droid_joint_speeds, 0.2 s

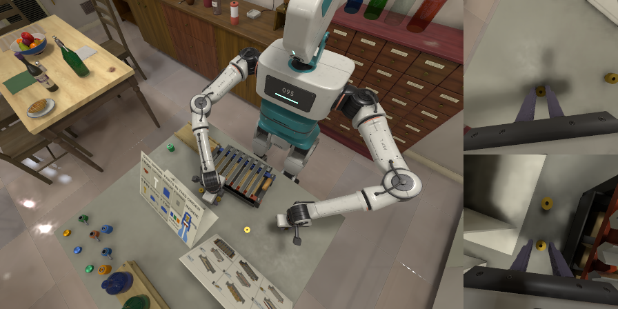R joints 83 11 -112 59 96 -67 -49, 552 -85 22, 0 0 -100, -99 -13 0, 42. L joints 87 44 -116 92 -93 62 86, 473 259 22, 0 0 -100, 61 -80 0, 25. Torso joints 401. Base. Camera 731 186 986, -39 -33 -86, -59 81 -5

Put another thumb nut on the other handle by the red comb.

[0.00, 0.00, 0.00, 0.00, 0.00, 0.00, 0.00, 1.00, 0.00, 0.00, 0.00, 0.00, 0.00, 0.00, 0.00, 1.00, 0.000, 0.000, 0.000, 0.00]
